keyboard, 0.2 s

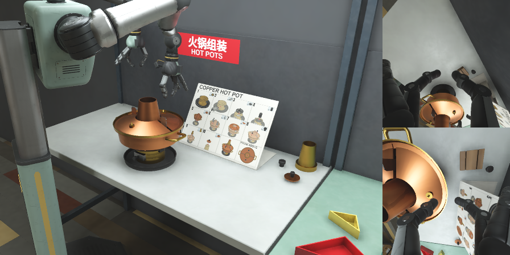R -95 491 1491, -8 99 -11, 55 13 82, 33, tips 0 -26 145, 23 103 129, 0 25 147, -23 102 129. L -275 423 1765, 1 100 0, 98 -1 22, 21, tips 0 20 145, 23 -102 129, 0 -19 146, -23 -103 129. Base. Camera 748, 0 40 92, 100 -1 0

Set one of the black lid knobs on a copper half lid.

B 19 -12 5.8
